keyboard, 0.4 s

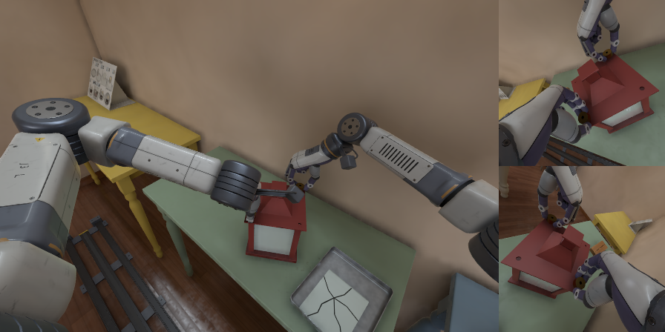R 153 443 462, 1 100 0, -96 1 30, 15, tips 15 32 124, 24 63 125, 6 62 124, -10 40 65, -21 39 58. L 5 444 360, -1 100 0, -12 -1 -99, 18, tips 16 -30 124, 23 -63 125, 6 -62 125, -10 -40 65, -21 -39 59. Base. Camera 1412, 0 62 78, 100 0 0

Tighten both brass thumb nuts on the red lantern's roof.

R> s1 e35 x15 thumb -1 -5 3 index 0 1 1 middle 0 1 2 ring 0 0 -2 little 1 1 -1 L> f1 e35 x17 thumb 0 -7 -4 index 0 4 -2 middle 0 5 -3 ring 0 0 -2 little 1 0 -3
